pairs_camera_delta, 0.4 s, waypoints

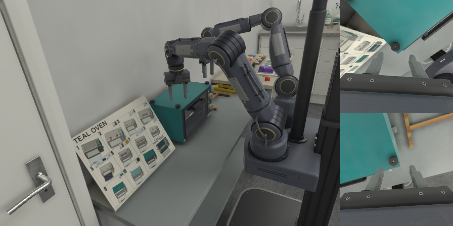R 222 -224 1366, 8 89 44, 70 -37 61, 58. L 40 -76 1105, 9 89 45, 98 -16 14, 57. Base. Camera 667, -9 -89 -45

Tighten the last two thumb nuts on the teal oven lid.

R: position x=+72 y=-46 z=-28 grip=+22 | L: position x=+35 y=-16 z=-82 rotation rx=-0.1 ry=+0.1 rz=+0.0 grip=+22 | base forward=+0 left=+0 turn_left=+0.0
